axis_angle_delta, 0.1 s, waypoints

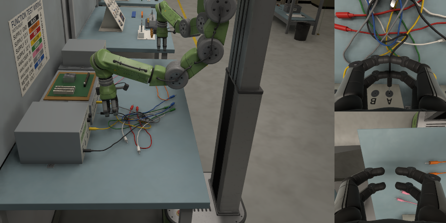R 250 -545 94, 0 0 -100, -1 100 0, 20, tips 18 -18 131, 18 18 130, -18 18 130, -18 -18 130. L 490 157 38, -14 1 -99, -1 100 1, 0, tips 18 5 132, 18 -7 132, -18 -9 130, -18 7 130. Base. Camera 354 1445 781, -7 -87 -49, -100 5 5

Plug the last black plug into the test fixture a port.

right position: 0.0 0.0 0.0; rotation: 0.01 -0.17 -0.99 0.5; gripper: 2.0; thumb: 0.0 0.0 0.0; index: 0.0 0.0 0.0; middle: 0.0 0.0 0.0; ring: 0.0 0.0 0.0
left position: 0.5 0.0 -0.3; rotation: 0.43 -0.20 -0.88 0.4; thumb: 0.0 -1.1 -0.9; index: 0.0 1.8 -1.2; middle: 0.0 1.5 -0.9; ring: 0.0 -1.5 -1.0
base: 0.0 0.0 0.0
